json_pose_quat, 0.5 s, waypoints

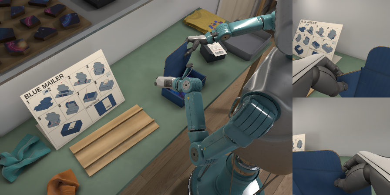R 528 -160 948, 7 78 -62, 100 -9 0, 0, tips 15 41 124, 21 53 125, 2 53 125. L 515 49 927, 46 -55 -70, -76 -64 0, 0, tips 13 -41 124, 21 -51 126, 1 -54 126. Base. Camera 36 785 1856, 39 -50 -77, -78 -63 1
{"right": {"position": [0.528, -0.160, 0.948], "rotation": [0.296, -0.664, -0.606, -0.323], "gripper": 0.000, "thumb": [0.015, 0.041, 0.124], "index": [0.021, 0.053, 0.125], "middle": [0.002, 0.053, 0.125]}, "left": {"position": [0.515, 0.049, 0.927], "rotation": [0.165, 0.836, -0.388, 0.352], "gripper": 0.000, "thumb": [0.013, -0.041, 0.124], "index": [0.021, -0.051, 0.126], "middle": [0.001, -0.054, 0.126]}, "base": [0.000, 0.000, 0.000]}

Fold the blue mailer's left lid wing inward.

{"right": {"position": [0.526, -0.159, 0.948], "rotation": [0.297, -0.662, -0.607, -0.323], "thumb": [0.020, 0.073, 0.108], "index": [0.019, 0.035, 0.115], "middle": [0.004, 0.043, 0.119]}, "left": {"position": [0.505, 0.026, 0.925], "rotation": [0.097, 0.893, -0.228, 0.377], "thumb": [0.020, -0.070, 0.109], "index": [0.019, -0.030, 0.115], "middle": [0.005, -0.039, 0.119]}}
